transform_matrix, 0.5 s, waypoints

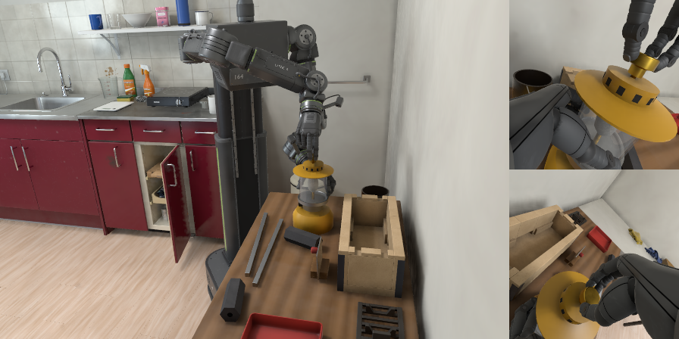R 590 -1 227, 0 0 -100, 83 -55 0, 21, tips 13 25 104, 20 58 105, 6 59 106, -9 36 47, -18 35 43. L 586 3 120, 68 -57 -47, -65 -76 -1, 75, tips 13 4 105, 18 -85 106, 4 -82 105, -10 -80 102, -23 -79 90. Base. Camera 1563 -506 624, -88 30 -37, 34 94 -5
right matrix: 0.554 0.833 0.004 0.590 0.833 -0.554 -0.002 -0.001 0.000 0.005 -1.000 0.227; gripper: 0.021; thumb: 0.013 0.025 0.104; index: 0.020 0.058 0.105; middle: 0.006 0.059 0.106; ring: -0.009 0.036 0.047; little: -0.018 0.035 0.043
left matrix: 0.351 -0.648 0.676 0.586 -0.307 -0.762 -0.570 0.003 0.885 -0.008 -0.466 0.120; gripper: 0.075; thumb: 0.013 0.004 0.105; index: 0.018 -0.085 0.106; middle: 0.004 -0.082 0.105; ring: -0.010 -0.080 0.102; little: -0.023 -0.079 0.090
base: 0.000 0.000 0.000

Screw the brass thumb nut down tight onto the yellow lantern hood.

right matrix: -0.409 0.913 -0.003 0.588 0.913 0.409 -0.003 -0.003 -0.001 -0.004 -1.000 0.227; gripper: 0.026; thumb: 0.014 0.022 0.104; index: 0.020 0.061 0.105; middle: 0.005 0.062 0.106; ring: -0.009 0.037 0.047; little: -0.018 0.034 0.043
left matrix: 0.354 -0.647 0.675 0.585 -0.306 -0.763 -0.570 0.003 0.884 -0.005 -0.468 0.118; gripper: 0.060; thumb: 0.009 -0.013 0.106; index: 0.017 -0.079 0.107; middle: 0.004 -0.076 0.105; ring: -0.010 -0.077 0.102; little: -0.024 -0.081 0.089
